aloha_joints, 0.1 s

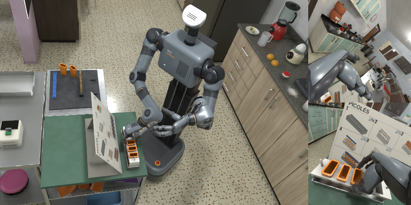R joints 30 2 -58 83 -13 -94 111, 544 68 981, 17 20 -97, 72 -69 -1, 32, tips 17 10 123, 26 73 125, 6 45 63, -14 43 56. L joints 15 20 18 135 54 -76 81, 555 217 1363, 34 -93 -16, -92 -36 14, 96, tips 17 13 122, 29 -106 123, 6 -107 125, -18 -107 121. Torso joints 822. Base. Camera 1258 572 2351, -58 -33 -75, -65 74 17
[0.266, 0.345, 0.311, 2.360, 0.940, -1.332, 1.406, 1.00, 0.017, 0.013, 0.122, 0.029, -0.106, 0.123, 0.006, -0.107, 0.125, -0.018, -0.107, 0.121, 0.526, 0.034, -1.006, 1.453, -0.223, -1.649, 1.944, 0.34, 0.017, 0.010, 0.123, 0.026, 0.073, 0.125, 0.006, 0.045, 0.063, -0.014, 0.043, 0.056, 0.822, 0.000, 0.000, 0.000]

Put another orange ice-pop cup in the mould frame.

[0.266, 0.345, 0.311, 2.360, 0.939, -1.332, 1.406, 1.00, 0.017, 0.013, 0.122, 0.029, -0.106, 0.124, 0.006, -0.107, 0.125, -0.018, -0.107, 0.121, 0.520, 0.039, -1.008, 1.460, -0.229, -1.639, 1.952, 0.34, 0.017, 0.009, 0.123, 0.026, 0.074, 0.125, 0.006, 0.045, 0.063, -0.013, 0.043, 0.056, 0.822, 0.000, 0.000, 0.000]
